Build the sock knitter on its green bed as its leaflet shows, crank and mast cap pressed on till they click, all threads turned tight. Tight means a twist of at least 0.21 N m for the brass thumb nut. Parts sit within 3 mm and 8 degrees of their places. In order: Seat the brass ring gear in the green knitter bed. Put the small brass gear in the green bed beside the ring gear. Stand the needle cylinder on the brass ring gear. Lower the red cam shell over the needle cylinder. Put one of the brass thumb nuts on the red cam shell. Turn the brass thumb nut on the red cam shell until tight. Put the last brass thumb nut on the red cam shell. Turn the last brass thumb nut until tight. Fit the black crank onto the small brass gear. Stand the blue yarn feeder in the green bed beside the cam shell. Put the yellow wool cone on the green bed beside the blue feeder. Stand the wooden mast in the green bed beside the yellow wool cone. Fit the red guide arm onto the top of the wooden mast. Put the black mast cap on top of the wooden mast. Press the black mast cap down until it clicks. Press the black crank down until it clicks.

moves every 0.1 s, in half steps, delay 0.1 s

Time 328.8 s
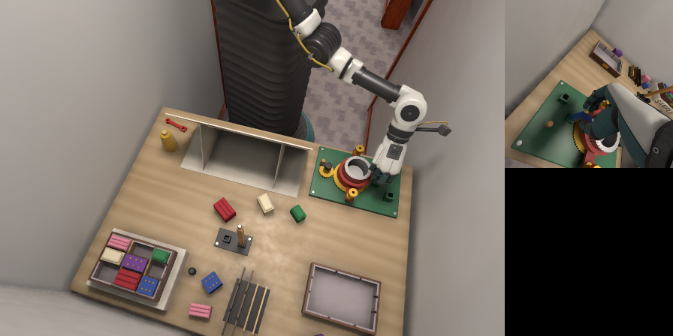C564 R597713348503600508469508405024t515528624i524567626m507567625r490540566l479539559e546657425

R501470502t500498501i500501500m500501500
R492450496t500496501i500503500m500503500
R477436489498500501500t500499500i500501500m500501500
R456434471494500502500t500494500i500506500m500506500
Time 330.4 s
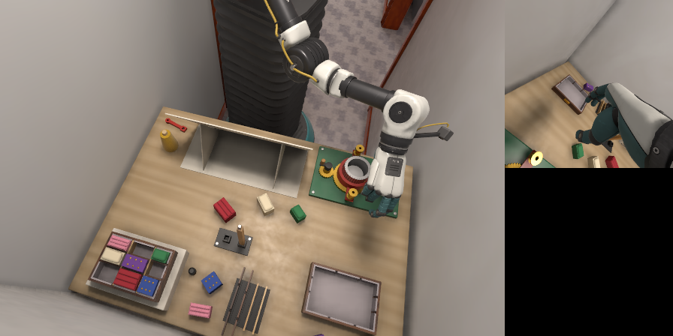C564 R571676314488599491489489401060t515509625i524584626m506585625r490540566l479539559e533651406

R499496504
hold
hold
B500500499
B501503494
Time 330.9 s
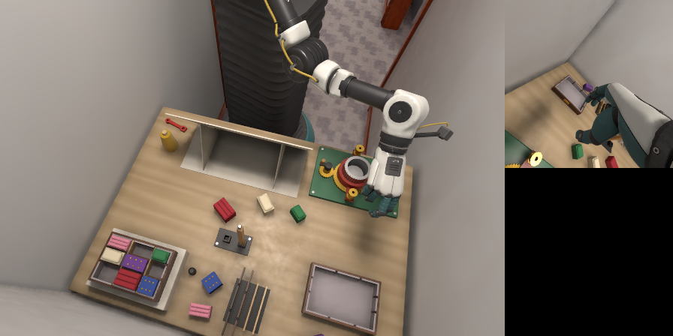C564 R571676314488599490489489401060t515509625i524584626m506585625r490540566l479539559e533651406

B503507484
B506512472
B509516460
B511520450
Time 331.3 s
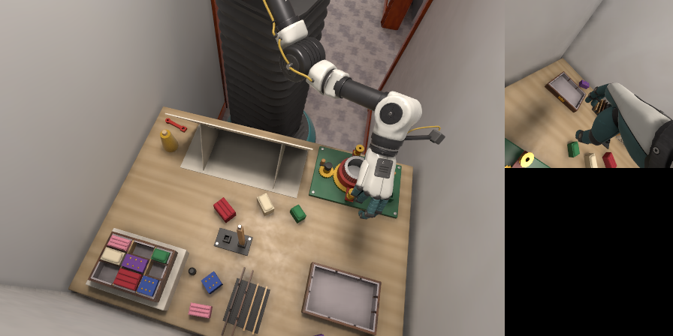C564 R564676313487599491484489402060t515509625i524584626m506585625r490540566l479539559e531652407

B513524441
B514527434
B516529428
B518531421
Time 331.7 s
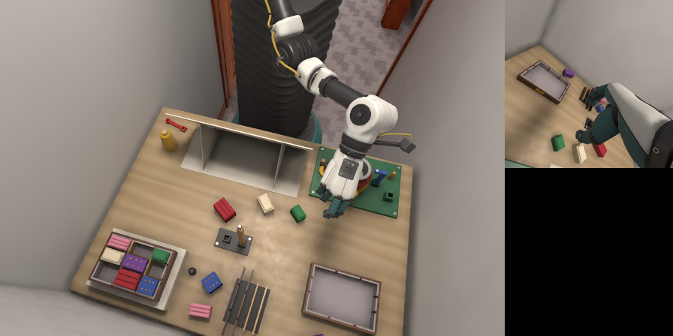C564 R538676314486599494464489407060t515509625i524584626m506585625r490540566l479539559e525651412

B519532419
B519533418
B519534417
B518533418
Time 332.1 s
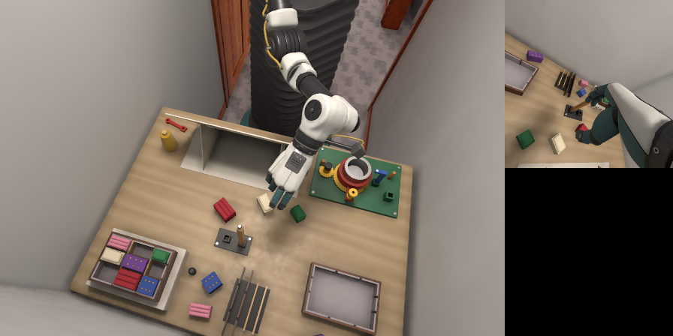C564 R509676321485599497443489418060t515509625i524584626m506585625r490540566l479539559e519651419

B517531422
B516528429
B515526435
B512523443
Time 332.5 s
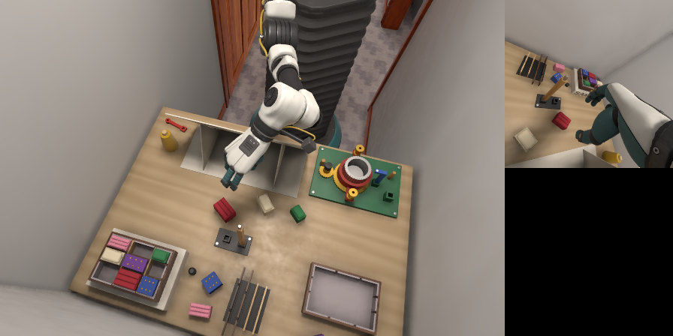C564 R487676331485599500429489431060t515509625i524584626m506585625r490540566l479539559e516651425

B510519452
B508515463
B506511474
B503506484
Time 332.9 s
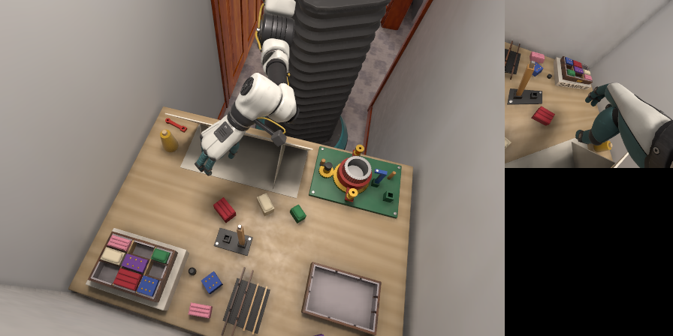C564 R474676340485599502420489440060t515509625i524584626m506585625r490540566l479539559e514651431

hold
hold
hold
hold
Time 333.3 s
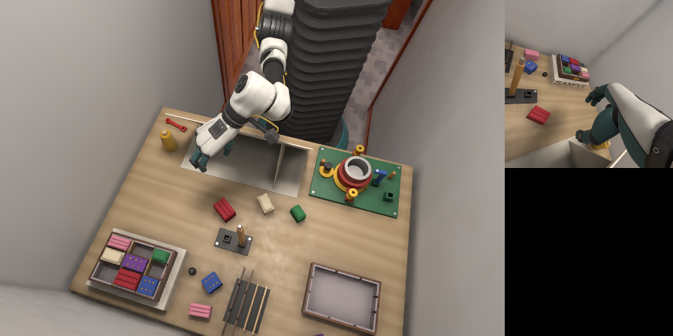C564 R471676342485599503419489442060t515509625i524584626m506585625r490540566l479539559e513652432

hold
hold
hold
hold
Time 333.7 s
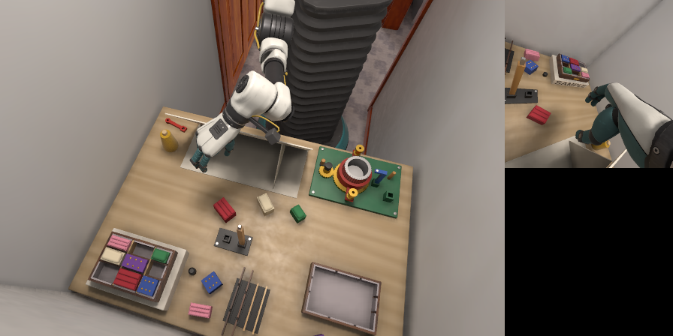C564 R472676342485599503419489442060t515509625i524584626m506585625r490540566l479539559e514652432

hold
E506499
E526497
E558493
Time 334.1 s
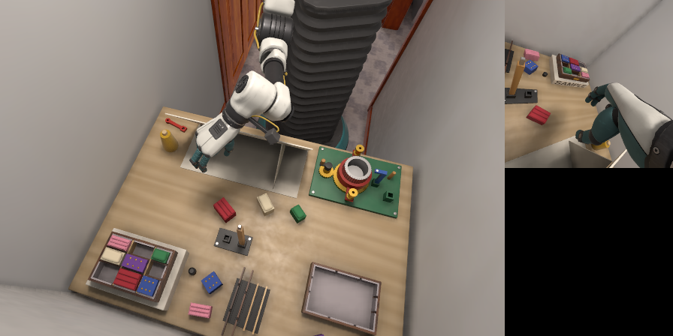C564 R471676342485599503419489442060t515509625i524584626m506585625r490540566l479539559e513651432

R504496502 E592489
E621486
E638484
E642484
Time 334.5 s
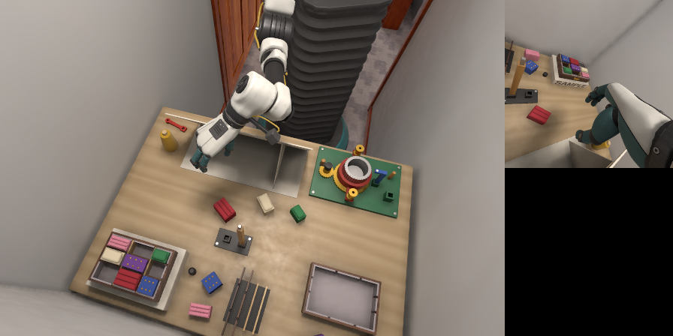C564 R472676342485599503419489442060t515509625i524584626m506585625r490540566l479539559e514651432

E630485
E605488
E569492
hold
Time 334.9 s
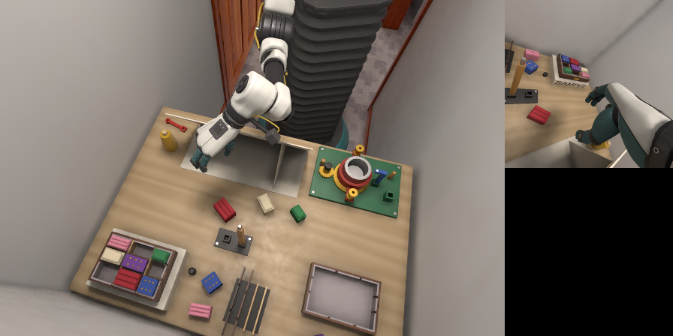C564 R472676342485599503419489442060t515509625i524584626m506585625r490540566l479539559e514651432

hold
hold
hold
hold
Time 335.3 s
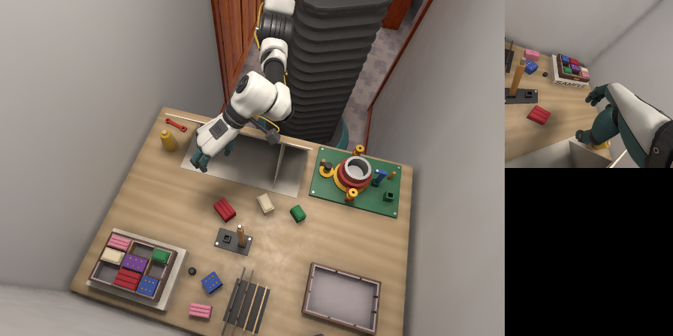C564 R472676342485599503419489442060t515509625i524584626m506585625r490540566l479539559e514651432

hold
R489484508501498494500
R474474513504496487500
R449460523505494481500
R431456536508490474500
R421454552510486472500
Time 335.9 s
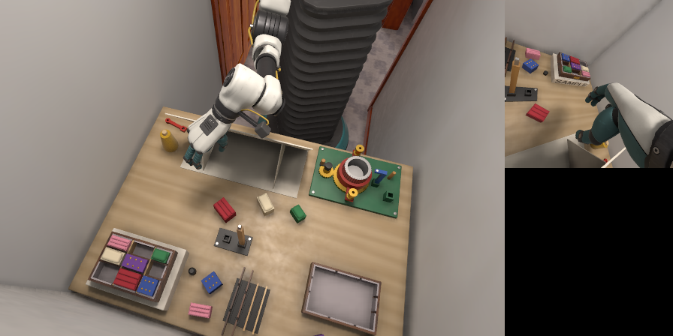C564 R467672344492600505420497440061t515509625i524584626m506585625r490540566l479539559e507649432

R419460562510484474500
R420468570511484478500
R423474574509482482500
R426482579510480486500
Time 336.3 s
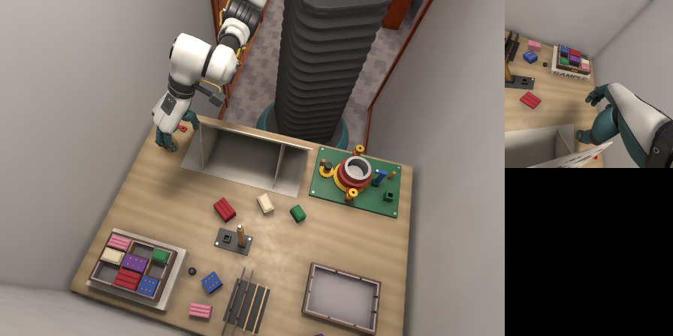C564 R450665356509599512428515432061t515509625i524584626m506585625r490540566l479539559e488644438

R430490581511480490500
R433504582509482494500
R436518580508482499500
R441538573505480503500
